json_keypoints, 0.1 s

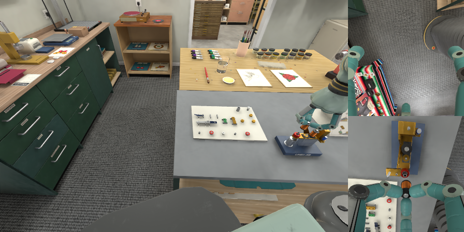R 295 -608 158, 0 0 -100, -70 72 0, 13, tips 0 -15 133, 13 7 133, -12 7 133. L 336 442 398, 0 0 -100, 0 -100 0, 142, tips 0 82 147, 71 -41 147, -71 -41 147. Base. Head -18 45. Camera 100 -26 566, 67 -22 -71, -31 -95 0
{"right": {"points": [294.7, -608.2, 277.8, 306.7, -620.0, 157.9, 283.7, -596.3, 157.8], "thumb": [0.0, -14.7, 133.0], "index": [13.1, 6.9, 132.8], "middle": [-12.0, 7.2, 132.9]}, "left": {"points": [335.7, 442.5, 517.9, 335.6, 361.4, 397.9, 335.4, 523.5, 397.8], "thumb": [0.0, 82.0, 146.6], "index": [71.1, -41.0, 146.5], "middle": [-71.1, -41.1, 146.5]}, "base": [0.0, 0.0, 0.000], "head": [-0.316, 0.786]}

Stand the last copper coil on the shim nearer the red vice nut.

{"right": {"points": [273.5, -639.6, 269.5, 280.8, -646.7, 149.5, 267.0, -632.2, 149.5], "thumb": [0.0, -9.7, 129.9], "index": [6.8, 2.1, 127.8], "middle": [-5.4, 4.6, 128.9]}, "left": {"points": [335.2, 442.8, 517.9, 335.2, 361.7, 398.0, 335.0, 523.8, 397.8]}, "base": [0.1, 0.1, 0.000], "head": [-0.314, 0.786]}
